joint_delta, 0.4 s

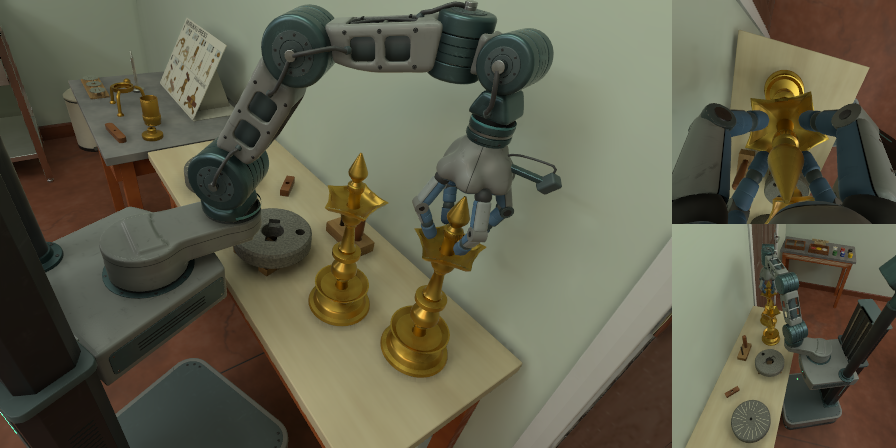R joints 20 49 21 69 28 90 134, 324 -447 308, 0 1 -100, -63 78 1, 56, tips 0 -37 157, 37 0 157, 0 37 158, -36 0 157. Torso joints 571. Base. Camera -230 -562 698, 68 41 -61, 58 -81 10

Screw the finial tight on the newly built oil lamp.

R647356420567221512739501i500500501m500500499r500500500 B500500500
